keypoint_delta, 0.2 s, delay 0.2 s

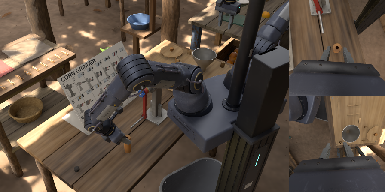R 399 707 1404, 0 100 0, -78 0 62, 42. L -89 969 881, 47 82 33, 58 0 -81, 41. Base. Camera 1856, 0 64 77, 100 1 0

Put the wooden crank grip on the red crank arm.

R500500500 L511520508500500499500500499 B500500500
